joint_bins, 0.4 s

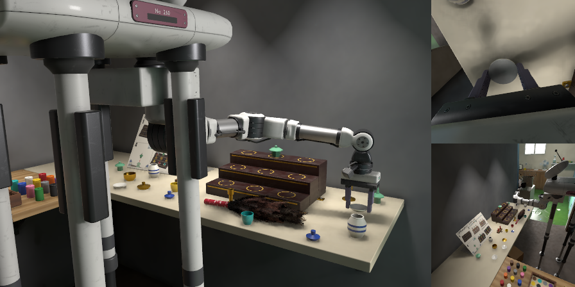R joints 2 87 95 76 92 84 103, 711 -387 39, 1 0 -100, 1 100 0, 56. Torso joints 641. Base. Camera -481 -642 485, 81 56 -20, 57 -82 -2

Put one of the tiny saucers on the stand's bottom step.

88 143 118 175 118 139 122 108 128 128 128 128
